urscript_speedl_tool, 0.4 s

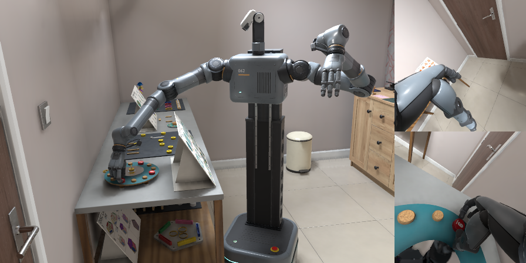R -396 705 1523, -1 100 0, -17 0 -99, 14, tips 17 25 107, 26 66 108, 6 45 63, -14 43 56. L 483 285 1338, 0 100 0, 39 0 92, 96, tips 17 13 122, 29 -106 123, 6 -107 125, -18 -107 121. Base. Camera 736, -2 30 95, 100 5 0

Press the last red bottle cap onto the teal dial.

speedl(in_tool([-0.001, -0.001, -0.009, 0.00, -0.01, 0.01]), a=5) # right
rq_move(197) # right
set_thumb([0.000, -0.014, -0.001]) # right
set_index([0.000, 0.016, 0.001]) # right
set_middle([0.000, -0.003, 0.013]) # right
set_ring([0.000, -0.003, 0.009]) # right
speedl(in_tool([0.000, 0.000, 0.000, 0.00, 0.00, 0.00]), a=5) # left
rq_move(0) # left
set_thumb([0.000, 0.000, 0.000]) # left
set_index([0.000, 0.000, 0.000]) # left
set_middle([0.000, 0.000, 0.000]) # left
set_ring([0.000, 0.000, 0.000]) # left
set_base([0.000, 0.000, 0.000])
